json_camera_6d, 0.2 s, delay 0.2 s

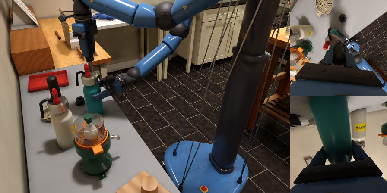R -235 -14 984, -82 39 -41, 56 45 -70, 75. L -231 -183 910, 1 84 55, 39 -51 77, 33. Base. Camera 640, -1 -83 -55
{"right": {"position": [-0.235, -0.014, 0.984], "rotation": [0.090, 0.803, 0.590, 0.560, 0.449, -0.696], "gripper": 0.075}, "left": {"position": [-0.231, -0.183, 0.910], "rotation": [-0.919, -0.209, 0.334, 0.394, -0.507, 0.767], "gripper": 0.033}, "base": [0.000, 0.000, 0.000]}

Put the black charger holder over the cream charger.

{"right": {"position": [-0.235, -0.015, 0.983], "rotation": [0.087, 0.803, 0.590, 0.560, 0.451, -0.695], "gripper": 0.065}, "left": {"position": [-0.231, -0.156, 0.927], "rotation": [-0.919, -0.214, 0.331, 0.394, -0.505, 0.768], "gripper": 0.000}, "base": [0.000, 0.000, 0.000]}
